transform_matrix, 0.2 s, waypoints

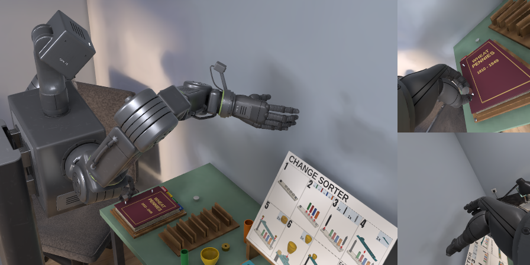R 508 -284 1395, 96 9 -27, 11 -99 5, 81, tips 13 -10 103, 18 89 104, 3 90 105, -11 90 102, -24 88 86. L 296 273 801, 0 1 -100, -96 -29 -1, 13, tips 12 -27 104, 19 -52 105, 6 -52 105, -8 -36 47, -18 -35 43. Base. Camera -261 -1368 2208, 38 74 -56, 89 -46 -2
right matrix: 0.268 0.105 0.958 0.508 0.075 -0.993 0.088 -0.284 0.961 0.048 -0.274 1.395; gripper: 0.081; thumb: 0.013 -0.010 0.103; index: 0.018 0.089 0.104; middle: 0.003 0.090 0.105; ring: -0.011 0.090 0.102; little: -0.024 0.088 0.086
left matrix: 0.290 -0.957 0.002 0.296 -0.957 -0.290 0.014 0.273 -0.012 -0.006 -1.000 0.801; gripper: 0.013; thumb: 0.012 -0.027 0.104; index: 0.019 -0.052 0.105; middle: 0.006 -0.052 0.105; ring: -0.008 -0.036 0.047; little: -0.018 -0.035 0.043
base: 0.000 0.000 0.000

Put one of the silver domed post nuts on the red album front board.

right matrix: 0.267 0.105 0.958 0.508 0.075 -0.993 0.088 -0.283 0.961 0.048 -0.274 1.395
left matrix: 0.290 -0.957 0.008 0.294 -0.956 -0.289 0.052 0.272 -0.047 -0.022 -0.999 0.798; gripper: 0.000; thumb: 0.013 -0.037 0.101; index: 0.019 -0.046 0.103; middle: 0.006 -0.046 0.102; ring: -0.009 -0.036 0.047
